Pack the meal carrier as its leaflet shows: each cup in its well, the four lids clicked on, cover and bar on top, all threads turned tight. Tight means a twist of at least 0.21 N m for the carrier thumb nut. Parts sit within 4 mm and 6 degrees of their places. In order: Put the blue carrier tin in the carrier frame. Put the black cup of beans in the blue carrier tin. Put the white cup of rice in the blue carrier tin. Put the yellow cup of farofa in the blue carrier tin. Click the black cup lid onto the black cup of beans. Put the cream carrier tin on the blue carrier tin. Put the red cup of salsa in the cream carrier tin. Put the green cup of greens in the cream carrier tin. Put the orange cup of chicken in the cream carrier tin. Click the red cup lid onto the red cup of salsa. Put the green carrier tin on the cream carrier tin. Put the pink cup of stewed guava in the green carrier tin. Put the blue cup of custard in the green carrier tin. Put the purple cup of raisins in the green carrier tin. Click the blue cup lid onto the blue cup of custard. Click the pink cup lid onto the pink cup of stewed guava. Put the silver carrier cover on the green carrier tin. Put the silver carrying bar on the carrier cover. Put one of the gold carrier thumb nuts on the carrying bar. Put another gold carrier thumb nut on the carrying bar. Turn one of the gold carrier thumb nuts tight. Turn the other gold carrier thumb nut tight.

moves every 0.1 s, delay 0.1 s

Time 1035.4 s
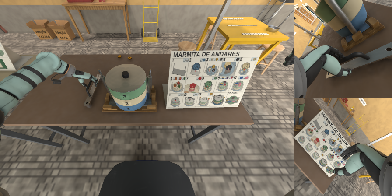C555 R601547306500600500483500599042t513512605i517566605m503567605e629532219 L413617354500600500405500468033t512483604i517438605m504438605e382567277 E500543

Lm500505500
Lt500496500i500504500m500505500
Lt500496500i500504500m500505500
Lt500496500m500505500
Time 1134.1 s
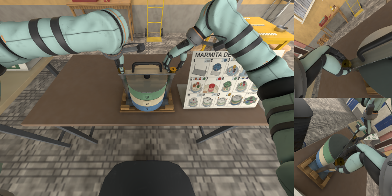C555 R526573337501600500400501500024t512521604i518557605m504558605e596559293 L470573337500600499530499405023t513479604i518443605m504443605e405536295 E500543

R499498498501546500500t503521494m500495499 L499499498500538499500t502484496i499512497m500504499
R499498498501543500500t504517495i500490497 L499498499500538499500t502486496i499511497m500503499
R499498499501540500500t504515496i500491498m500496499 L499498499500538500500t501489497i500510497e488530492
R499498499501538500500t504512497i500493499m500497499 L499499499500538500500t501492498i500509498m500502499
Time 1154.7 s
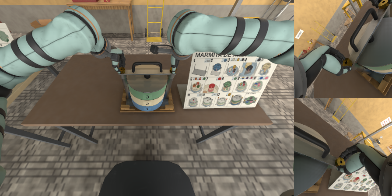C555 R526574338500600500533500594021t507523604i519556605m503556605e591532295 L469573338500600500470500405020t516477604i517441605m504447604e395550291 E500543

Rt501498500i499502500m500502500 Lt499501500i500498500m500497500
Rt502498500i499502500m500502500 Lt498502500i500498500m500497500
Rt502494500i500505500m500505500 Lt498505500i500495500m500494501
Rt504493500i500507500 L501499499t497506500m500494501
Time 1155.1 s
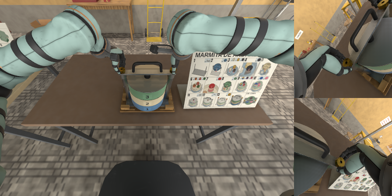C555 R526573338500600500534500594027t507520604i518559605m503559605e590532295 L469573338500600500469500405026t517480604i516438606m503444604e395550291 E500543

Rt504496500i500505500 Lt497504500i501499500
Ri500501500m500501500 Li501502500
Rt502501500i500498500
Lt499500500m500499500
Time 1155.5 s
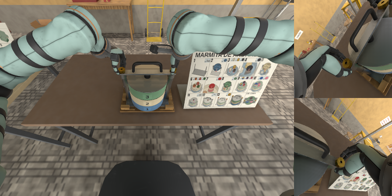C555 R526574338500600500534500594036t511515604i518564605m503563605e590532295 L470573338500600500469500405034t514484604i517437606m503438605e395550291 E500543

Rt501501501
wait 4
R499499499
hold
hold
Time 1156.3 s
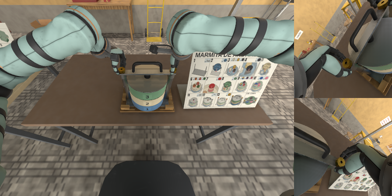C555 R526574338500600500534500594034t512516605i518562605m503563605e590532295 L470573338500600500469500405034t513484604i517437606m503438605e395550291 E500543

hold
R501498499500492500500
R501497499499483500500
R501498499499474500500
R501499499500466501500
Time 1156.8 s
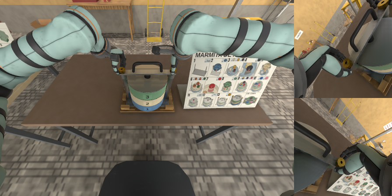C555 R526573338500600500522500598034t512516605i518562605m503563605e593535294 L470573338500600500469500405034t513484604i517437606m503438605e395550291 E500543

R501499499500463501500
R501499499500465501500
R500499499500478501500
hold
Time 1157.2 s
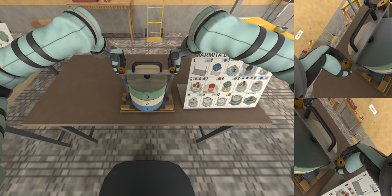C555 R526573338500600499470501595034t512516605i518562605m503563605e601546290 L470573338500600500469500405034t513484604i517437606m503438605e395550291 E500543

hold
hold
R500498498501500500500t501503500i499498500m500498500
R500498498t501509500i499492500m500492500
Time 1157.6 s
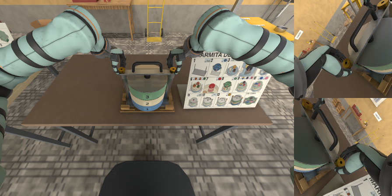C555 R526573338500600499464501593034t512516605i518562605m503563605e602547290 L470573338500600500469500405034t513484604i517437606m503438605e395550291 E500543

Rt500504499i500495500m500496500
Rt501509498i500495499m500497499
Rt501518494i500490497m500497498
Rt503528489i499484494m500493497
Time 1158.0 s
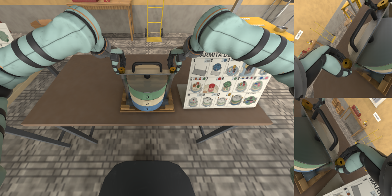C555 R526573338500600500464500593024t513521604i518557605m503558605e602547290 L470573338500600500469500405034t513484604i517437606m503438605e395550291 E500543

Ri499484494
Rt503527489i499483494m500492497
Rt503527490
hold
R500498500500501500500m501492498
R500498500500504500500
R500498500500513500500
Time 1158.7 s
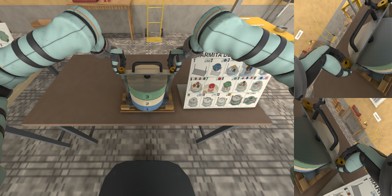C555 R526573338500600500464500593021t513523604i518556604m503557604e602547290 L470573338500600500469500405034t513484604i517437606m503438605e395550291 E500543

R500498500500522500500
R500498500501527499500
R501498499501528499500
R502498499500527500500t510528489i499486495m500490496
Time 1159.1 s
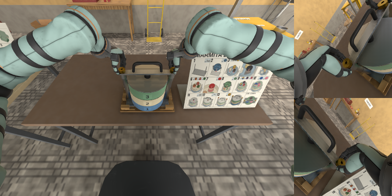C555 R525573338500600500492500600021t508523604i518555604m504558605e599542292 L470573338500600500469500405034t513484604i517437606m503438605e395550291 E500543

R503498499500527500500
R503497499500528500500t515527489m500489496e480481507
R501497499500526500500 L501498498
R500497499500516499500t516526490i497485495
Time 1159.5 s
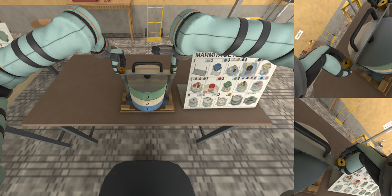C555 R526573338499600500532500595019t504524603i520555604m503557604e591533294 L470573338500600500469500405034t513484604i517437606m503438605e395550291 E500543

Rt518526490
Rt520526489i497485494
hold
Rt521527488
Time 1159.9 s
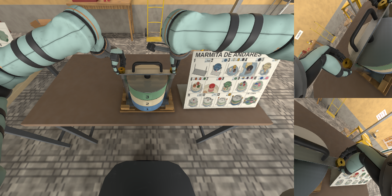C555 R526573338500600500544500590019t503525603i519555605m503557604e588529295 L470573337500600500469500405034t513484604i517437606m503438605e395550291 E500543

hold
R500497498t522528488i498484494
R499497498
hold
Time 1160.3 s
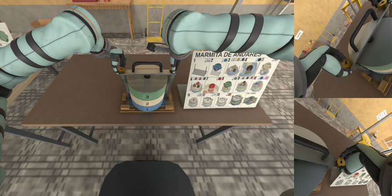C555 R526573337500600500544500590019t504525603i519555604m503557604e588529295 L470573337500600500469500405034t513484604i517437606m503438605e395550291 E500543

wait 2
Rt511515496i498491497m500495498
Rt499500500i500499500m500499500
Rt500499500i500501500m500501500
Rt501498500i500502500m500501500
R500497498t502498500i500502500m500502500
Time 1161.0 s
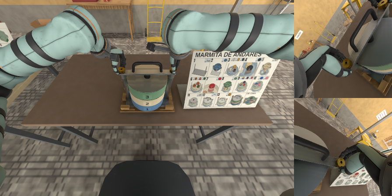C555 R526573337500600500544500590022t502523603i520556605m503558605e587529295 L470573337500600500469500405034t513484604i517437606m503438605e395550290 E500543

Rt502497500i500502500m500502500
Rt505492500i499506500m500505499
Rt506494501i498507500m500505500
Rt506496501i498504500m500503500
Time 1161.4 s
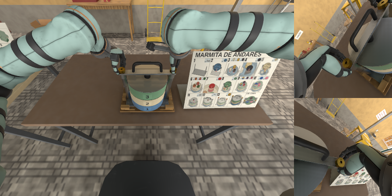C555 R526573338500600500545500589029t505519603i520560605m503561605e587529295 L470573338500600500469500405034t513484604i517437606m503438605e395550291 E500543

Rt505499501i499500500m500499500
Rm500498500
hold
hold
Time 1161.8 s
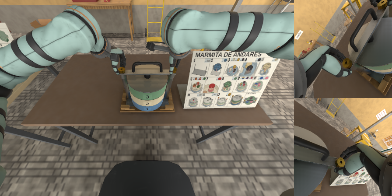C555 R526573338500600500545500589035t512515604i518563605m503563605e587529295 L470573338500600500469500405034t513484604i517437606m503438605e395550291 E500543

hold
hold
R501500499
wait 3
R500492499t501496500i500505500m500505500 L501493498500502500500t500505500i500495499m500495500
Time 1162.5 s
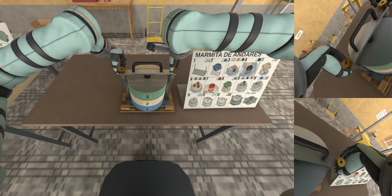C555 R526573338500600500545500589035t512515604i518563605m503563605e587529295 L470573338500600500469500405034t513484604i517437606m503438605e395550291 E500543

R501485499 L502485498500503500500
R505474498500498500500 L498475498500502500500t500504500i500496500
R511466497500494500500t500498500 L491467497500502500500
R523465495501490501500 L478465496500502499500
